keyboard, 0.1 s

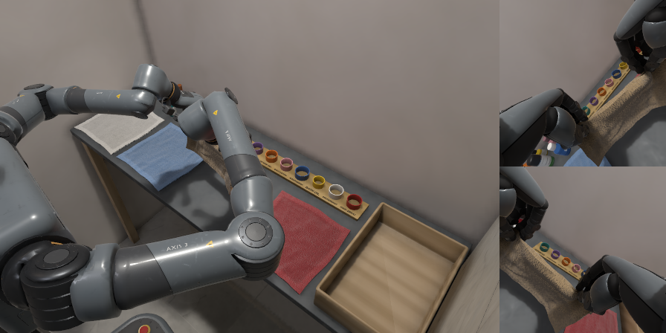R -75 720 731, 0 100 -1, 72 1 70, 0, tips 15 46 121, 25 59 125, 6 60 125, -13 53 121. L -185 721 861, -2 100 0, -83 -1 -55, 0, tips 17 -44 121, 25 -59 125, 6 -58 124, -13 -51 121. Base. Camera 933, -3 72 69, 100 4 0

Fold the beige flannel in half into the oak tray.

R> a3 r1 w2 e2 L> d1 r1 w4 e2
